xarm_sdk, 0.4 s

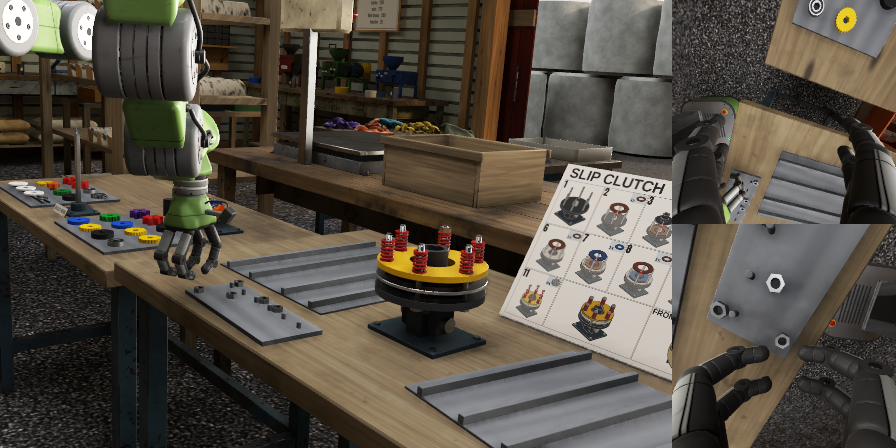R 459 88 854, 0 0 -100, -99 -15 0, 27, tips 19 -22 130, 18 22 131, -18 21 131, -18 -21 131. L 645 349 1035, 0 0 -100, 100 -3 0, 126, tips 19 74 147, 18 -74 147, -18 -74 146, -18 74 147. Base. Camera -482 -799 1250, 83 52 -22, 54 -84 6
right.set_servo_cartesian([459.3, 88.5, 854.3, -179.8, 0.2, -81.4])
right.set_gripper_position(184)
right.move_thumb(18.8, -21.6, 130.4)
right.move_index(18.4, 21.7, 130.7)
right.move_middle(-18.4, 21.4, 130.6)
right.move_ring(-18.4, -21.2, 130.8)
left.set_servo_cartesian([645.0, 348.9, 1034.8, -179.9, 0.2, 88.3])
left.set_gripper_position(850)
left.move_thumb(18.5, 73.6, 146.8)
left.move_index(18.4, -74.1, 146.8)
left.move_middle(-18.4, -74.4, 146.4)
left.move_ring(-18.4, 74.1, 146.7)
base.move(0.0, 0.0, 0.0)

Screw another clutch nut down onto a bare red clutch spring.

right.set_servo_cartesian([460.7, 87.4, 854.7, -179.8, 0.2, -81.5])
right.set_gripper_position(183)
right.move_thumb(18.8, -22.0, 130.4)
right.move_index(18.4, 22.0, 130.5)
right.move_middle(-18.4, 21.4, 130.5)
right.move_ring(-18.4, -21.1, 130.7)
left.move_thumb(18.3, 72.8, 147.6)
left.move_index(18.4, -73.4, 147.0)
left.move_middle(-18.4, -74.5, 146.3)
left.move_ring(-18.4, 74.6, 146.2)
base.move(-0.2, -0.1, 0.0)
